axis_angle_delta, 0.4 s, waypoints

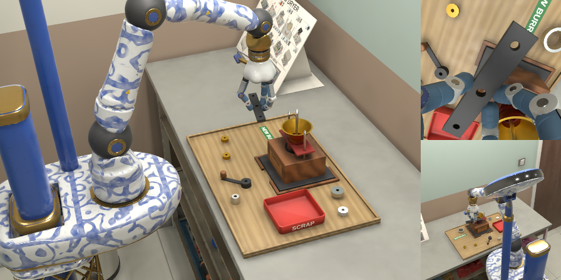R 495 86 204, 1 0 -100, 99 -12 1, 20, tips 0 -27 147, 4 8 146, -15 8 144. Base. Camera -11 -1308 1115, 20 80 -57, 96 -28 -6

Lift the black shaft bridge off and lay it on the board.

position: -5.1 5.5 -6.6; rotation: 0.01 0.06 -1.00 3.8; gripper: 0.5; thumb: 0.0 1.4 -0.5; index: -0.2 -1.2 -0.4; middle: -0.1 -0.4 0.0
base: 0.0 0.0 0.0
